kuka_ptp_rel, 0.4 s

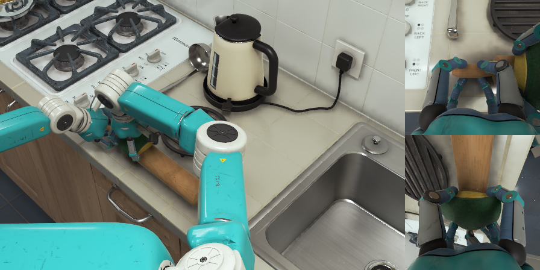R joints 76 22 -67 62 -116 86 144, 589 -108 972, 20 -11 -97, 2 99 -11, 69, tips 0 -42 124, 40 0 123, 0 40 123, -42 0 123. L joints 77 12 -79 44 -98 34 -43, 656 -43 944, 47 -48 -74, -13 -87 47, 31, tips 0 20 122, 22 0 122, 0 -24 122, -21 0 122. Torso joints 524. Camera -344 -261 1964, 69 0 -72, -1 -100 -1

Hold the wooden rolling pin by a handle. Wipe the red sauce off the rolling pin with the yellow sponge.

R: PTP_REL {A1 0.24, A2 0.69, A3 -3.03, A4 5.25, A5 -3.51, A6 3.11, A7 4.94}
R: GRIP(53.3)
L: PTP_REL {A1 0.01, A2 0.02, A3 -0.01, A4 0.05, A5 -0.03, A6 0.00, A7 0.06}
L: GRIP(15.9)
L: SET_thumb({thumb_x 0.0, thumb_y 1.0, thumb_z 1.0})
L: SET_index({index_x 2.0, index_y 0.0, index_z 2.0})
L: SET_middle({middle_x 0.0, middle_y -2.0, middle_z 1.0})
L: SET_ring({ring_x -2.0, ring_y 0.0, ring_z 2.0})
